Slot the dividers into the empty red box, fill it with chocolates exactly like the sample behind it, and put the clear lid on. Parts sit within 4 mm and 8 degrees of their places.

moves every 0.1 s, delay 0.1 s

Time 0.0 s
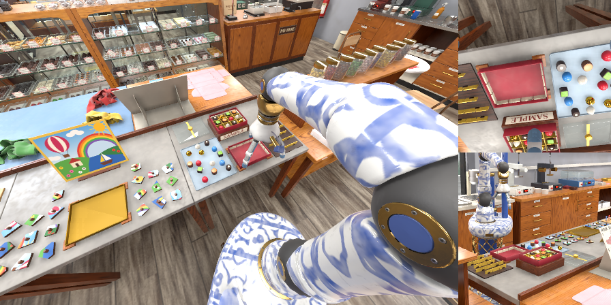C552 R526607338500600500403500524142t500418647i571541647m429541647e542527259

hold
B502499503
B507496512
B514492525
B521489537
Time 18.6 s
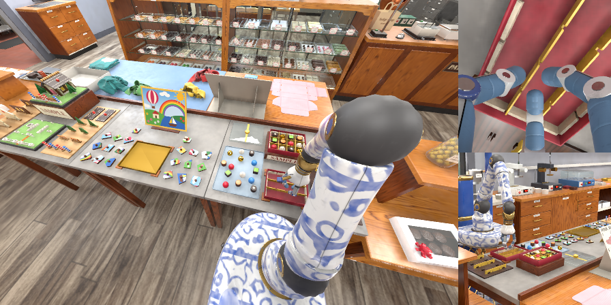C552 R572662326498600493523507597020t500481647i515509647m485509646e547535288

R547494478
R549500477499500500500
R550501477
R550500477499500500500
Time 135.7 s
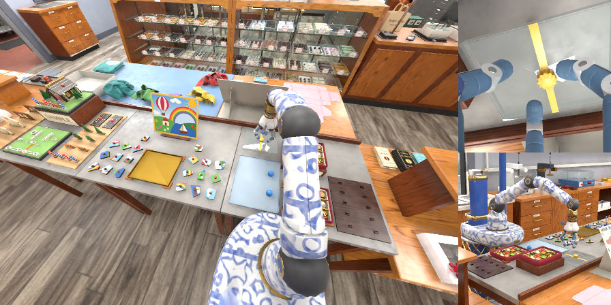C552 R548656402499600499445501584047t500468646i527516646m473516647e543564323

R500522521
R500522509
R500513502
R500505500
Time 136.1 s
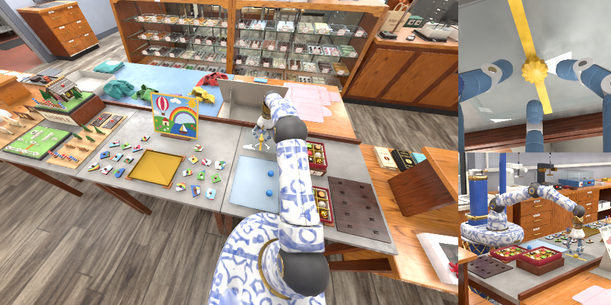C552 R548665409499600499445500584047t500468646i527516646m473516647e544579331

hold
hold
R500505500500500499500t500503500i498499500m503498500
R500510500t500505500i496498500m505497500
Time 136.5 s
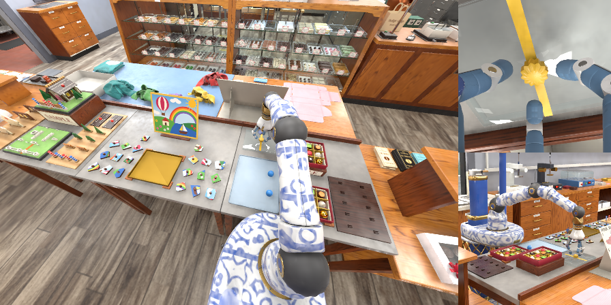C552 R548666409500600500445500584047t500468646i527516646m473516647e544579331

R500511500
R500509500t500505500i496498500m505497500
R500505500t500505500i496498500m505497500
Rt500505500i496498500m505497500
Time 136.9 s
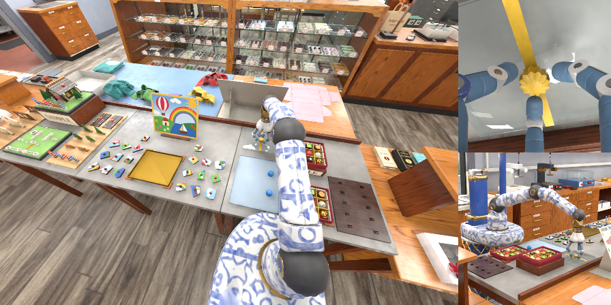C552 R548671409500600500445500584035t500474646i523513646m479512647e543581332

Rt500505500i496497500m505497500
Rt500505500i496497500m505497500
Rt500500501i496497500m505497500
Rt500499500i496498500m501500500
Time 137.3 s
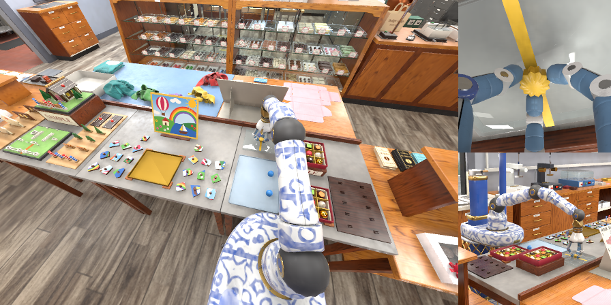C552 R548671410500600500445500584025t500479647i519511647m483509647e543581332

R500501500t500505498i496498498m506497497
R500500500t500510496i491495495m511494494
R500491500t500513495i487492493m515492492
R500479500t500512495
R500467499
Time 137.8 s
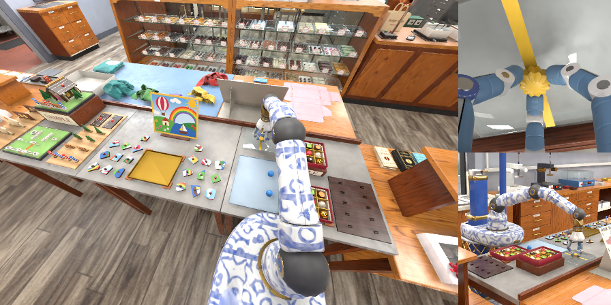C552 R548668409500600500445500584023t500480647i518510646m485509647e543580332

R501459498m513491492
R503455493
R506455485
R513470470
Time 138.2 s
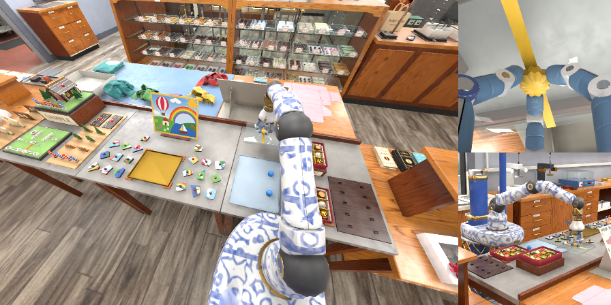C552 R549650407500600500445500584023t500480647i518510646m485509646e544572328

R519488456e501455468
R521497450500501499500e501458465
R521500449
R521501449
